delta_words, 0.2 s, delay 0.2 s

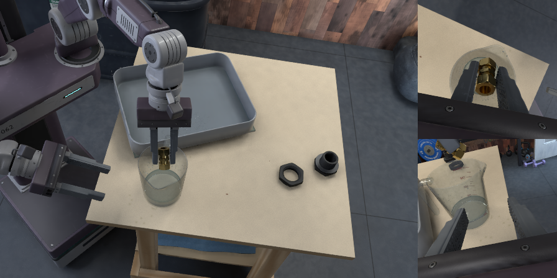R -166 840 456, 93 38 -3, -4 0 -100, 60. L -25 776 494, 2 94 -33, -100 0 -8, 28. Camera 978, 8 81 58, 100 -10 0

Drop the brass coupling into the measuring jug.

R right 0 L down 36 close 28
